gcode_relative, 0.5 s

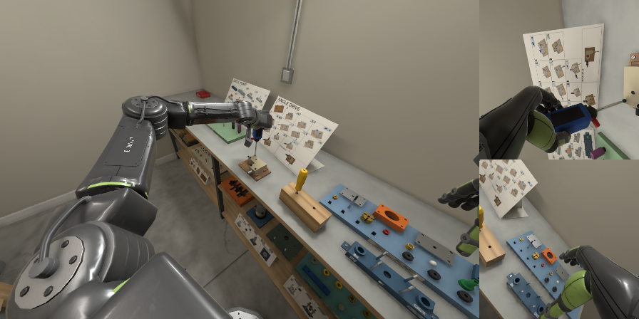R 457 -192 314, 0 0 -100, 100 0 0, 96, tips 15 -12 123, 21 106 124, 4 106 125, -13 107 122, -28 104 102. L 699 371 229, 56 56 -61, -68 73 6, 36, tips 15 -20 124, 21 -71 125, 4 -71 125, -12 -70 122, -27 -69 109. Base. Head 36 40. Camera 94 50 598, 62 45 -64, 58 -81 0

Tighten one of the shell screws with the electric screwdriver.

T1 G91 G1 X-0.2 Y-0.3 Z0.0
T2 G91 G1 X-1.1 Y-0.2 Z-11.3 A0.0 B0.0 C0.0 S21.0
T2 M100 (thumb) 1.0 0.2 -0.1
T2 M100 (middle) 1.2 -0.2 -0.8
